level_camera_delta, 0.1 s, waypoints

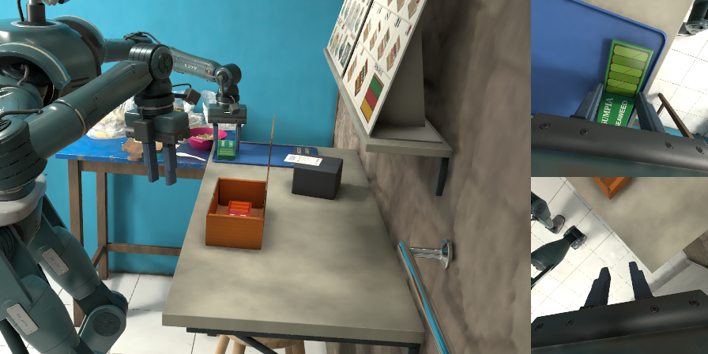R -159 420 1096, 11 99 -1, 86 -10 -51, 30. L -73 580 1800, 3 100 0, -100 3 -5, 51. Base. Camera 603, 2 35 94, 100 -7 0

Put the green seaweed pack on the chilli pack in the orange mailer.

R501500500501501500500 L500474494500500500498 B499501500
